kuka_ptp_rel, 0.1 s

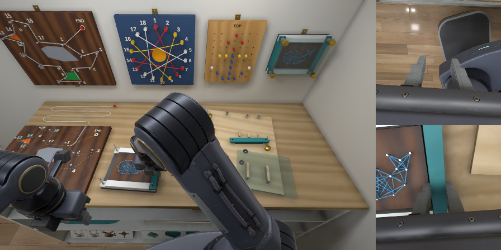R joints -55 55 -34 103 13 37 41, 425 3 37, 6 -2 -100, -35 -94 0, 23. L joints -17 -13 3 129 -19 72 7, 254 201 221, 0 0 -100, -34 -94 0, 40. Torso joints 510. Base. Head -16 47. Camera 48 -21 703, 65 -19 -73, -28 -96 0

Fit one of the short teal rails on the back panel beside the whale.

R: PTP_REL {A1 -0.09, A2 0.05, A3 -0.04, A4 0.05, A5 -0.02, A6 -0.10, A7 0.08}
R: GRIP(34.0)
